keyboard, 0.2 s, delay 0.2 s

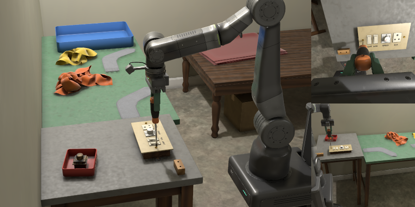R -7 746 1450, 0 100 0, -23 0 97, 31. Base. Camera 960, 0 45 89, 100 1 0

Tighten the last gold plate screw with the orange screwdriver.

> d1 w1 e25 x9
